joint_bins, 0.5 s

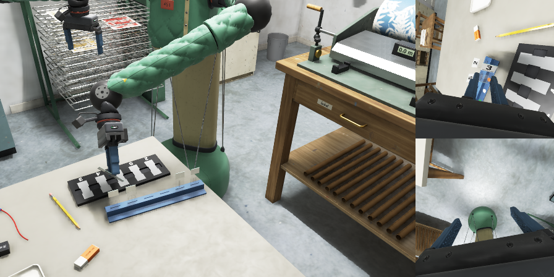R joints 90 52 -79 126 -84 99 -106, 615 -182 241, 0 0 -100, 0 -100 0, 110. L joints 99 21 -119 76 57 -67 26, 1049 152 95, 60 36 -72, -45 -59 -67, 25. Torso joints 671. Camera 1709 589 717, -80 -22 -56, -29 96 4

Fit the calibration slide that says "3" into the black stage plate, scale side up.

128 128 128 128 128 128 128 255 129 119 125 118 147 131 50 46 128
